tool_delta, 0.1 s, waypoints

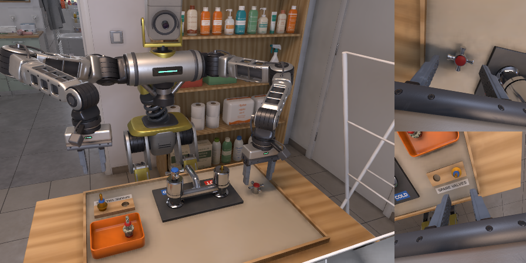R -276 442 654, 0 100 0, -97 0 -26, 36. L 208 532 745, 0 100 0, -94 0 -34, 74. Base. Camera 1437, 1 44 90, 100 -2 0

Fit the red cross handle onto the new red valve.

R500500500500500499500 L500501516501500502500 B501500500
